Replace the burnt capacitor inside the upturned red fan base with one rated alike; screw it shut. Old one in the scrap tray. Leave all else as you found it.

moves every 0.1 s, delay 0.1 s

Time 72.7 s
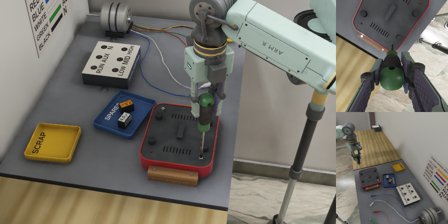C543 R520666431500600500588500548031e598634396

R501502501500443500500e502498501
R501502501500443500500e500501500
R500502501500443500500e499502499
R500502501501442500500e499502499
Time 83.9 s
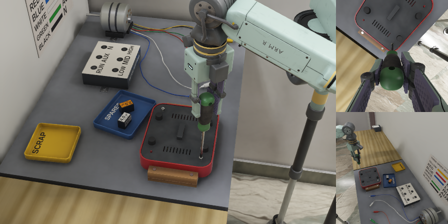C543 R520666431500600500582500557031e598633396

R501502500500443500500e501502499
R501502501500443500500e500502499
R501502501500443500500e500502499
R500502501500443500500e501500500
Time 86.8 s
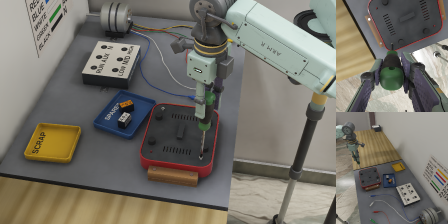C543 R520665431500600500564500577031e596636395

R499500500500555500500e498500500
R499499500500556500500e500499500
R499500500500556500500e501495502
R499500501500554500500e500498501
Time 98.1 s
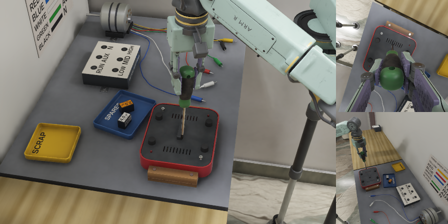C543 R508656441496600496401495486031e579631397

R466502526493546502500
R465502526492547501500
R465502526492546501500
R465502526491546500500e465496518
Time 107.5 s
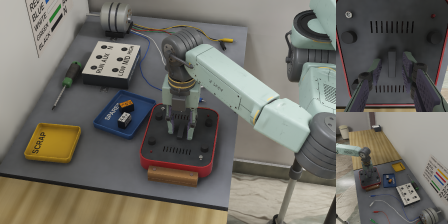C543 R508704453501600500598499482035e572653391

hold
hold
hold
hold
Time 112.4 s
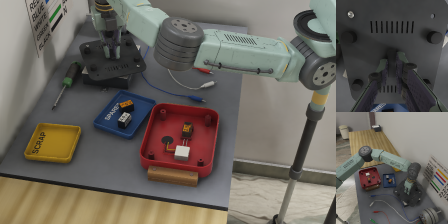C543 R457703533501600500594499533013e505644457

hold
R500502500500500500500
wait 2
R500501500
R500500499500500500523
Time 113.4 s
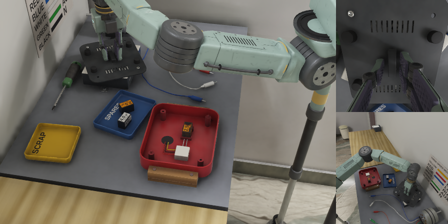C543 R457704533501600500594499533027e505645457

hold
R500499500
R500495500
R500489500
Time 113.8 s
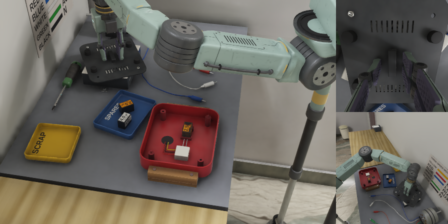C543 R457704533501600500594499533036e505645457

R501478499500499500500
R505471495500498501500
R515472483500493502500
R525481470500488502500e516490463
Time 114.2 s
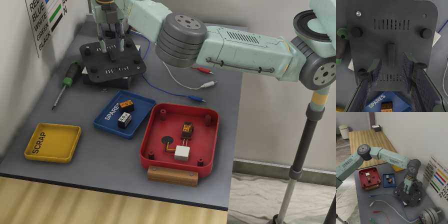C543 R458694532500600500594500535036e507641456

R531491462501485503500e519500451
R532499461501485503500e523501450
R533501460501484502500e527499452
R535502459501484502500e527509452
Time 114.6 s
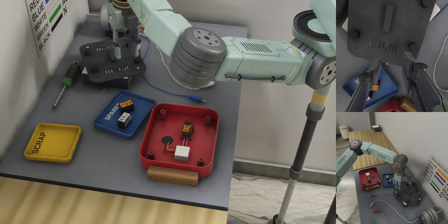C543 R471691516494600501584504554036e515638438

R534502459502484502500e529512454
R534502459502483502500e535507456
R534501460502484502500
R535502459502484502500
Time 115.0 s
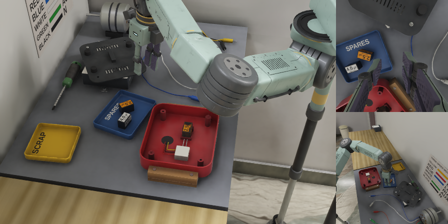C543 R486691499490599502568506573036e528641419

R533502460502484502500
R534502460503484502500
R535502459503484502500
R533503460503484502520
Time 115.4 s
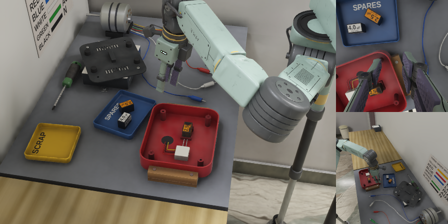C543 R498692484485599503552505585036e549642402

R533507460503484502500
R532510461503484502500
R528513467503486502500
R522515474503488501500
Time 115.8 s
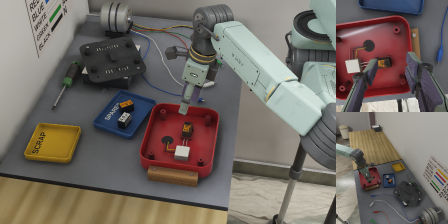C543 R513695466480598504529502596052e575648392

R514512482502492500500
R507507489501495500500
R503503495
hold
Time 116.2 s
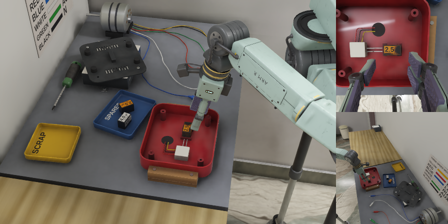C543 R519699459478597504518500598056e590655389

hold
hold
hold
R498503500
R495506501
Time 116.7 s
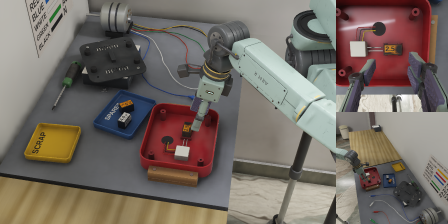C543 R519699459478598504519500598056e591655389

R492511503
R490515504
R491516503500499501500
R493515502
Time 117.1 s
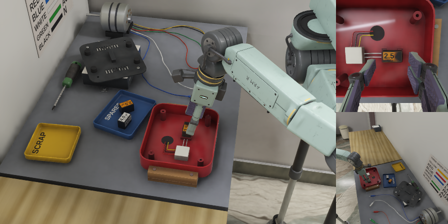C543 R515705460478598504518500598056e587656389

R496512501500500500500
R497509501
hold
hold
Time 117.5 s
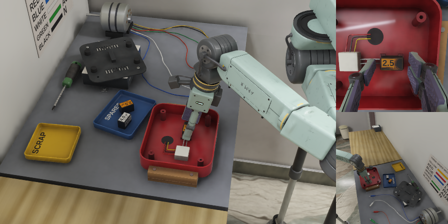C543 R514709460478598504518500598056e585658389

R500500499
R500500499500500500460
R500500500500500500460
R500500500500500500460
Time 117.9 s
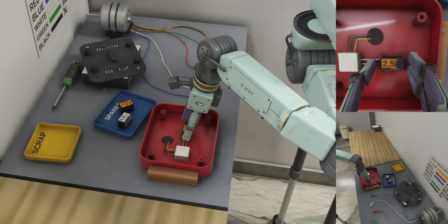C543 R514709460478598504518500598053e585658389

R500500500500500500460
R500500500500500500460
R500500500500500500490
R500500500500500500490
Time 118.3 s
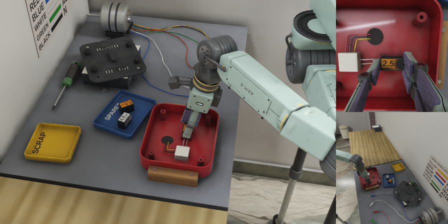C543 R514709460478598504518500598037e585658389

R500500500500500500490
hold
hold
hold
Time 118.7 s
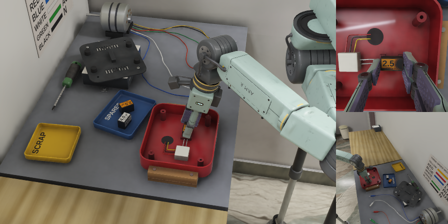C543 R514709460478598504518500598037e585658389

hold
R500497500
R501493500
R501488500
R500487500
R499482500e498495501
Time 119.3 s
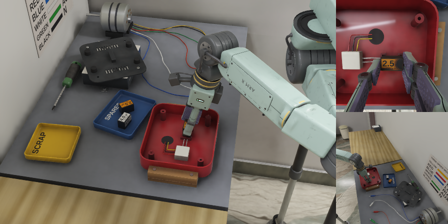C543 R514707460478598504518500598037e585657389

R498475500
R491468499500499500500
R480466499500498500500
R465479498500496500500
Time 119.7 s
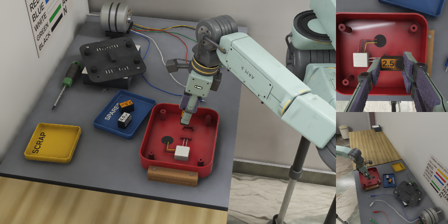C543 R511695460478597504517500599037e583652390

R452493497500495500500
R448502496500494500500
R447503496500494501500
R446503496499494501500
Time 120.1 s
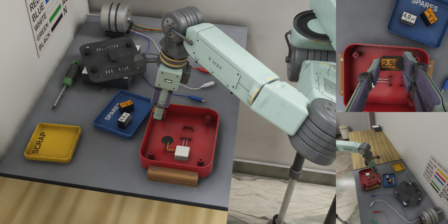C543 R492691459479598503510499600037e570647393

R447503496499494501500
R446503496500494501500
R445503496500494502500
R447503496499494502500
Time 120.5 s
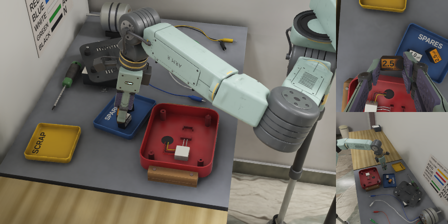C543 R472692457479598501502500600037e553645399

R447503496499494501500e463505520
R447503496500495501500
R447505496500495501500
R447505496499494501500
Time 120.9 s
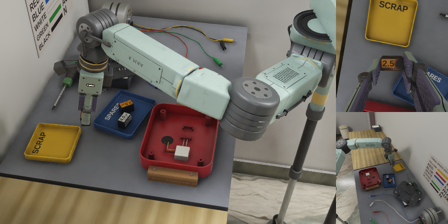C543 R447693456479598499493499600037e538646408

R449507496499494501500
R461516497499496502500
R473524497499497502500
R487522498
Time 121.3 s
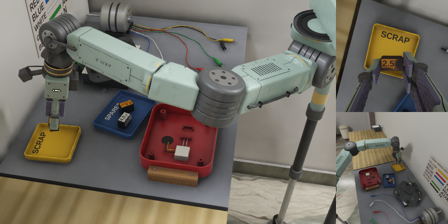C543 R428698455478598497486500599037e524649419

R496516499
R500509500
hold
hold
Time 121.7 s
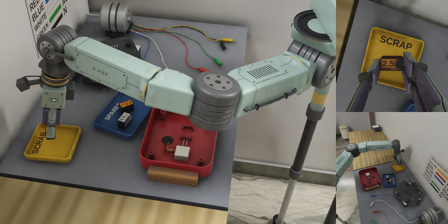C543 R426703454477597496485500599037e522652420

hold
R500505500
R499510499
R499516499
R499519500
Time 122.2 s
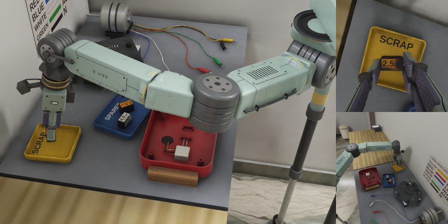C543 R426706454478597496485500599037e522653420

R500517500
R500511500
hold
hold
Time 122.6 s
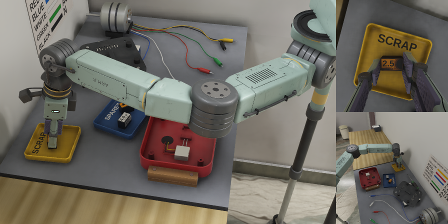C543 R426712454478597496485500599037e522656419

hold
R500501500500500500519
hold
hold
hold
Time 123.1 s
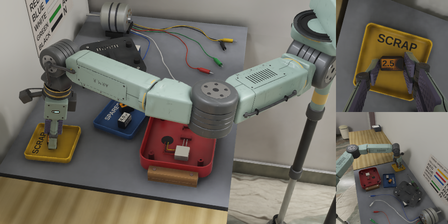C543 R426712454477597496485500599045e522657419

hold
hold
R500497500
R500493500
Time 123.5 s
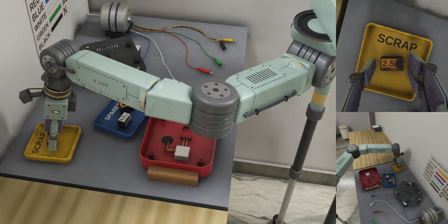C543 R426712454477597496485500599056e522657419

R500484500
R500474500
R505467504501499499500
R515465511501497498500
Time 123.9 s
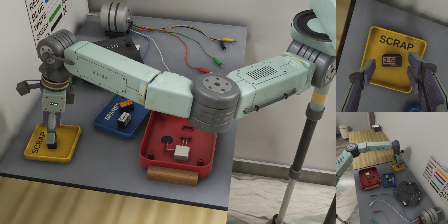C543 R426704454478597496485500599056e522654420

R526473518501495496500
R535486525502493495500
R540497528503491494500
R542501529503491494500
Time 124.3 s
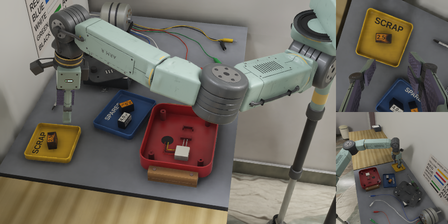C543 R436695461482598497479499598056e525647419

R542501529502491494500
R542501529502491494500
R541502530502491494478
R541504529502491493500
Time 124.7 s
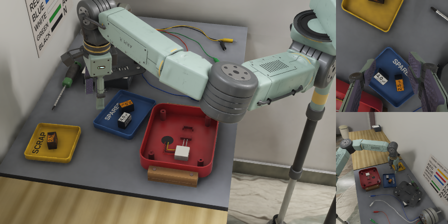C543 R454695474490599498466498594056e529643417

R538506527502492493500e500502499
R533507523502493495500
R524507517501494496500
R515505510501496497500
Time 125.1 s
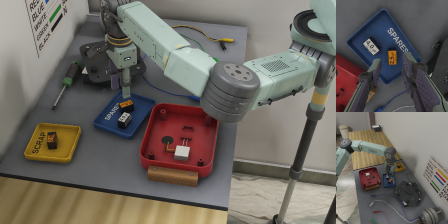C543 R471698486498600500454499589034e529643416

R509503506
hold
R501500501500500499500
hold
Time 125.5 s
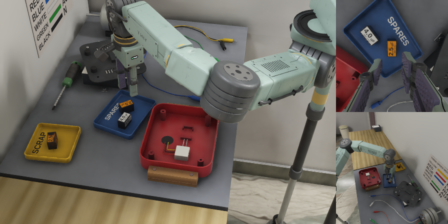C543 R474698488500600500452500588034e529643416

hold
R498504499
R496508498
R494515496
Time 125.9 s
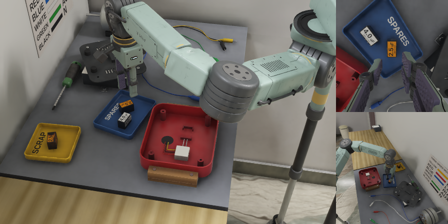C543 R473700488501600500452500588034e529643416

R492521495
R493523496
R496521498
R499515500
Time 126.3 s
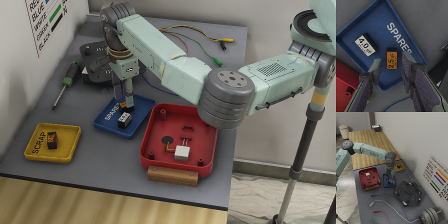C543 R471707486501600500452500588034e528647416

R500510500
R500505500
hold
hold
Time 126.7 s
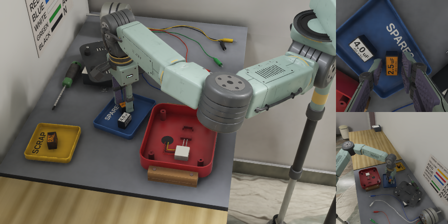C543 R471712486501600500452500588034e527649416

R500500500500500500466
hold
hold
hold
hold
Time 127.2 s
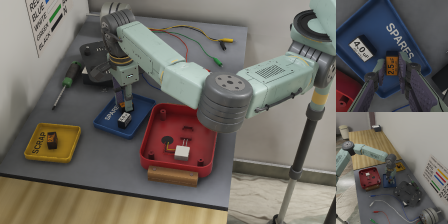C543 R471712486501600500452500588021e527649416

hold
hold
hold
hold
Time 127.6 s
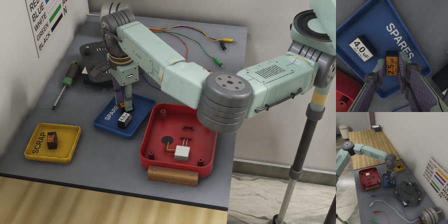C543 R471712486501600500452500588021e527649416

hold
R500494500
R500487500
R500475500
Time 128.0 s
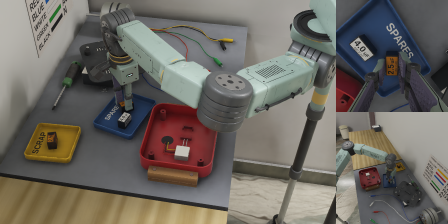C543 R471710486501600500452500588021e527649416

R501466499500502500500
R508462495499513501500
R517464490499525501500
R524478486498535501500
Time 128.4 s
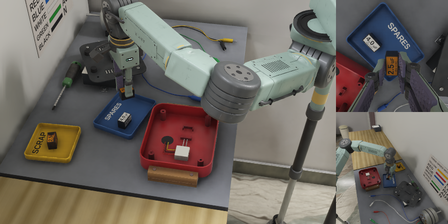C543 R473696485499600500463500593021e530643416

R528491484497542501500
R529499483497545501500e520515478
R530500482497547501500e521518478
R530500482496547500500e524511480
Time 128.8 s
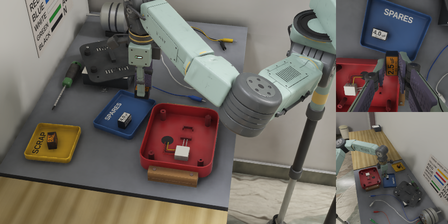C543 R485692478496600497524504597021e538644408

R529501483496545500500e529499483
R530500483495545500500e529500484
R530500482495546500500e533496485
R530500482494546499500e532501485
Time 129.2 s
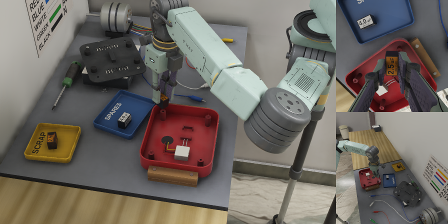C543 R497692470492600495579510561021e550647400

R529501483494545499500e534500487
R528506483494544498500e533504488
R525512485494539498500e527512489
R517521490496527499500
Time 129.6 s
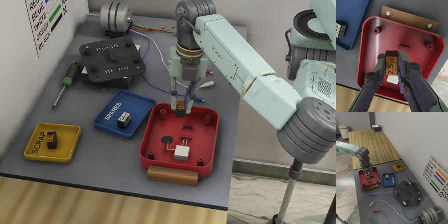C543 R509694463489599492599511501021e564647394

R509527495498514499500
R503524499499505499500
R501516500
R501508500
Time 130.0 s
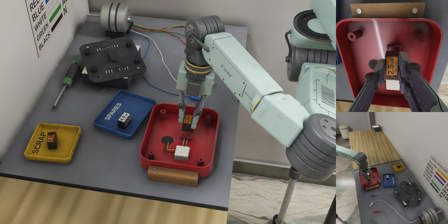C543 R513703461488599492598510481021e569655391

hold
R500500500
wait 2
R500502500
R499504500
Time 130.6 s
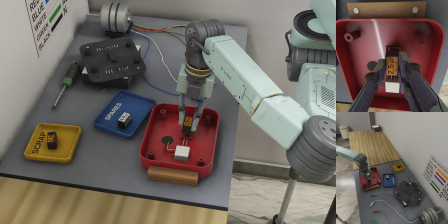C543 R513705461488599492598510481021e569656391

R499505500
R500504500
R501502501
R502501501501500499500
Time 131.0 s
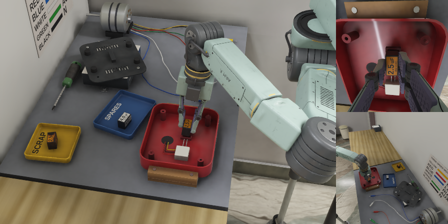C543 R513707461488599492598510481021e569656391

R501501500503500496500
R499502499505500493500
R498503499506500492500
R498503499505500493500
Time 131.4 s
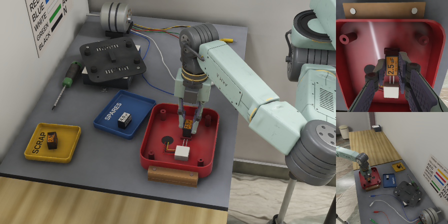C543 R513707461494600496598505482021e569658391

hold
hold
hold
R499502500
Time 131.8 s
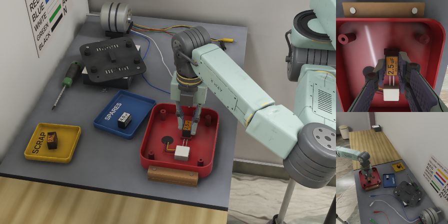C543 R512708461500600500598500482021e568660391

R499504500
R499506500
R500506500
R500508500
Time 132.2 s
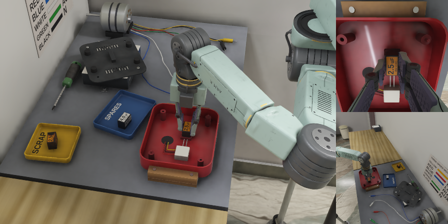C543 R512709461500600500598500482021e568660391

R500510500
R499513500
R499514500
R499515500
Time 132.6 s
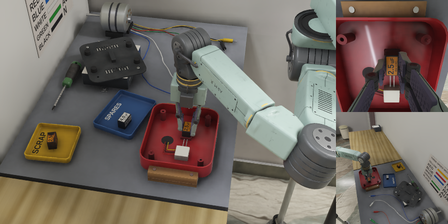C543 R512709461499600500598501482021e568660391

hold
hold
R499511500
R499509500
